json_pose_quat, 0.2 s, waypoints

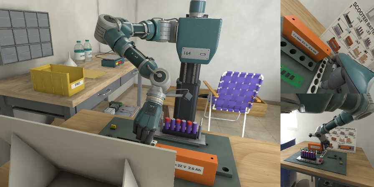R 579 -90 871, 0 -11 -99, 100 -1 0, 42, tips 15 9 126, 14 88 127, 6 43 74, -10 40 66, -21 39 59. Base. Camera 1102 28 1250, -90 -26 -35, -29 96 4
{"arm": {"position": [0.579, -0.090, 0.871], "rotation": [0.038, 0.708, 0.704, -0.039], "gripper": 0.042, "thumb": [0.015, 0.009, 0.126], "index": [0.014, 0.088, 0.127], "middle": [0.006, 0.043, 0.074], "ring": [-0.010, 0.040, 0.066], "little": [-0.021, 0.039, 0.059]}, "base": [0.000, 0.000, 0.000]}

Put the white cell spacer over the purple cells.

{"arm": {"gripper": 0.071, "thumb": [0.016, -0.012, 0.123], "index": [0.015, 0.106, 0.123]}}
